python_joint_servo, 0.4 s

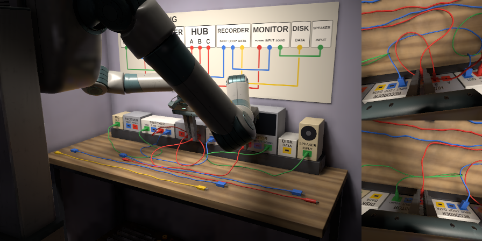R joints 26 29 -20 92 29 -93 24, 655 -357 85, 27 -3 -96, 11 99 0, 10. L joints 55 -6 -71 61 36 -82 56, 680 -126 84, 26 -2 -96, 10 99 0, 10. Torso joints 924. Base. Camera -599 -724 515, 86 44 -24, 45 -89 -3
right.servo_j([0.452, 0.511, -0.343, 1.614, 0.512, -1.615, 0.422])
right.gripper.move(0.010)
left.servo_j([0.960, -0.102, -1.244, 1.072, 0.630, -1.426, 0.982])
left.gripper.move(0.010)
torso.move(0.924)
base.move(0.000, 0.000, 0.000)

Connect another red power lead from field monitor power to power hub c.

right.servo_j([0.499, 0.495, -0.355, 1.543, 0.516, -1.613, 0.398])
right.gripper.move(0.000)
left.servo_j([1.031, -0.191, -1.208, 0.808, 0.787, -1.428, 0.826])
left.gripper.move(0.000)
